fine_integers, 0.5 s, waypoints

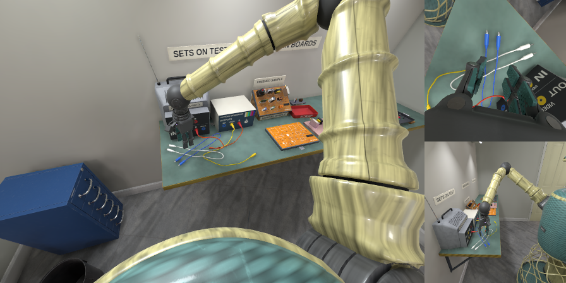R 660 -84 108, 8 1 -100, 96 27 8, 44. Camera 127 -28 614, 67 -24 -70, -34 -94 0
65968,-8389,10845,18606,24592,798,4402

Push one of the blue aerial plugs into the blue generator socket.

65506,-5251,5679,15176,27537,-41,4405
